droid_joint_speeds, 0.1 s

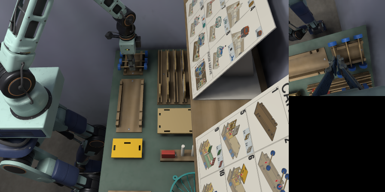R joints -41 35 0 115 0 30 41, 363 287 42, 0 0 -100, 0 100 0, 3. Torso joints 344. Base. Camera 515 -562 1024, -8 57 -82, 100 3 -7

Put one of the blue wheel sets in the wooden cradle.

[0.40, -0.31, 0.07, 0.31, 0.04, 0.03, -0.38, 1.00, 0.000, 0.000, 0.000, 0.00]
